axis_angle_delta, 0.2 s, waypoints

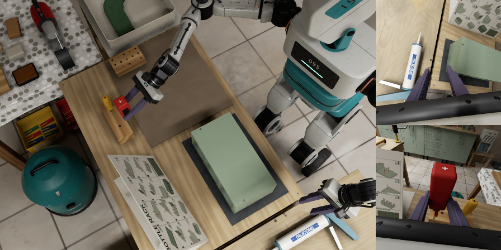R 748 -384 225, 85 -11 -52, -13 -99 0, 42. L 501 329 244, 34 -33 -88, 12 -92 38, 44. Base. Camera 944 314 1628, -22 -32 -92, -75 66 -5

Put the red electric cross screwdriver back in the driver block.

right position: 2.0 -2.4 -0.5; rotation: -0.03 -0.18 -0.98 4.3; gripper: 3.2
left position: 0.0 0.0 0.0; rotation: -0.88 -0.05 -0.46 0.1
